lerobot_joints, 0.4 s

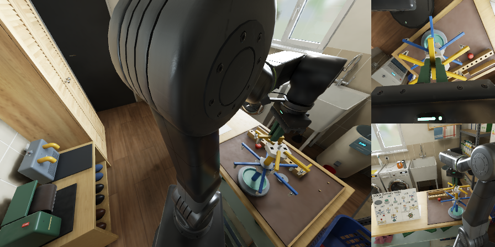R joints 41 2 94 0 85 -135, 256 -256 371, 0 0 -100, 100 6 0, 9. Torso joints 525. Base. Camera -88 11 712, 73 10 -68, 13 -99 0
{"j1.pos": 40.8, "j2.pos": 1.5, "j3.pos": 93.6, "j4.pos": 0.0, "j5.pos": 84.8, "j6.pos": -134.5, "grip.pos": 8, "t1.pos": 524.5, "forward.pos": 0.0, "left.pos": 0.0, "turn_left.pos": 0.0}

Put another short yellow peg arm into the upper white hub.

{"j1.pos": 40.3, "j2.pos": 1.9, "j3.pos": 98.6, "j4.pos": 0.0, "j5.pos": 79.5, "j6.pos": -136.4, "grip.pos": 0, "t1.pos": 524.6, "forward.pos": 0.1, "left.pos": 0.0, "turn_left.pos": 0.0}
